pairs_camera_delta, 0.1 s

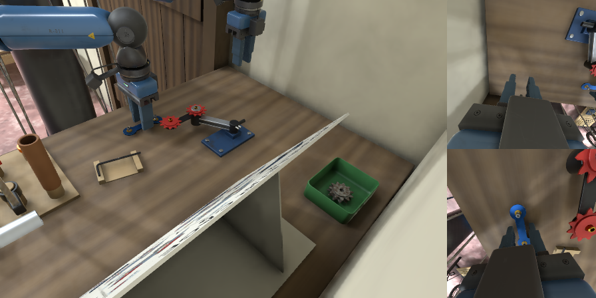R -201 -72 701, -6 73 68, 70 52 -49, 32. L 51 -248 774, -7 73 68, -73 43 -53, 26. Base. Camera 1276, 6 -73 -68

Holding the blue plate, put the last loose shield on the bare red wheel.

R: position x=+0 y=+5 z=+5 rotation rx=+0.0 ry=+0.1 rz=-0.1 | base forward=+0 left=+0 turn_left=+0.0
